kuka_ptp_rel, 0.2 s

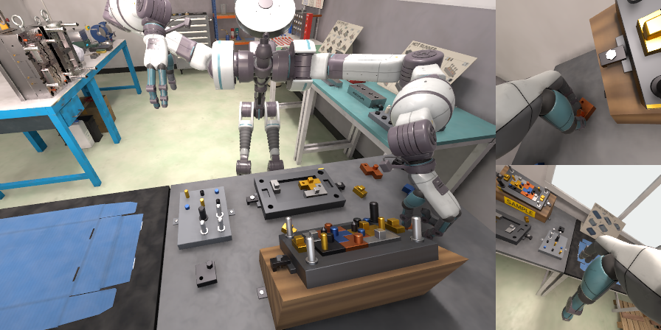R joints 47 117 17 130 102 -66 47, 551 -338 284, 0 0 -100, 100 0 0, 119, tips 21 -14 152, 30 130 154, 6 130 155. L joints 142 50 -110 87 63 -73 80, 911 392 44, 1 1 -100, -80 -60 -1, 11, tips 21 -36 154, 23 -80 155, 9 -54 93. Torso joints 279. Base. Camera 1270 -65 573, -77 -1 -64, 0 100 -1

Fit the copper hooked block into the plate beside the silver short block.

L: GRIP(4.8)
L: SET_thumb({thumb_x 0.4, thumb_y -5.4, thumb_z 0.0})
L: SET_index({index_x 0.4, index_y 4.6, index_z 0.0})
